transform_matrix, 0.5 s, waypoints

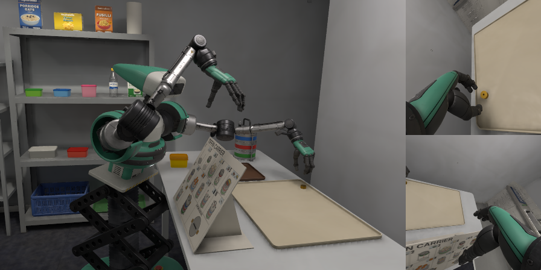R 495 -137 1170, 0 0 -100, 100 0 0, 96, tips 15 -12 123, 21 106 124, 4 106 125, -13 107 122, -28 104 102. L 717 354 835, -1 0 -100, -83 55 0, 38, tips 15 -20 124, 24 -73 125, 6 -73 125, -10 -40 66, -22 -40 59. Base. Camera 866 -1206 1312, -38 90 -21, 92 39 3
right matrix: 0.002 1.000 0.003 0.495 1.000 -0.002 -0.001 -0.137 -0.001 0.003 -1.000 1.170; gripper: 0.096; thumb: 0.015 -0.012 0.123; index: 0.021 0.106 0.124; middle: 0.004 0.106 0.125; ring: -0.013 0.107 0.122; little: -0.028 0.104 0.102
left matrix: -0.552 -0.834 -0.007 0.717 -0.834 0.552 -0.004 0.354 0.007 0.003 -1.000 0.835; gripper: 0.038; thumb: 0.015 -0.020 0.124; index: 0.024 -0.073 0.125; middle: 0.006 -0.073 0.125; ring: -0.010 -0.040 0.066; little: -0.022 -0.040 0.059
base: 0.000 0.000 0.000

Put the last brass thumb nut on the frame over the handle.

right matrix: 0.001 1.000 0.002 0.494 1.000 -0.001 0.000 -0.136 0.000 0.002 -1.000 1.170
left matrix: -0.550 -0.835 0.001 0.735 -0.835 0.550 -0.001 0.338 0.000 -0.002 -1.000 0.794
